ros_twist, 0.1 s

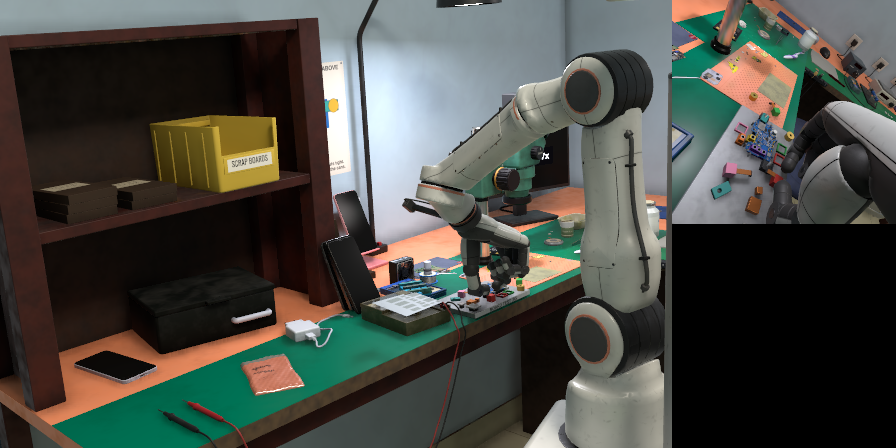R 373 -315 29, -1 -5 -100, -38 -92 5, 2, tips 24 49 154, 25 84 157, 9 61 105, -14 57 94, -30 55 84. Camera -201 1183 560, 52 -83 -22, -86 -51 -8

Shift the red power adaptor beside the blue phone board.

twist: {linear: {x: -0.002, y: 0.001, z: -0.020}, angular: {x: 0.00, y: 0.00, z: 0.00}}
gripper: {position: 0.002}
thumb: {thumb_x: 0.000, thumb_y: 0.000, thumb_z: 0.000}
index: {index_x: 0.000, index_y: 0.000, index_z: 0.000}
middle: {middle_x: 0.000, middle_y: 0.000, middle_z: 0.000}
ring: {ring_x: 0.000, ring_y: 0.000, ring_z: 0.000}
little: {little_x: 0.000, little_y: 0.000, little_z: 0.000}
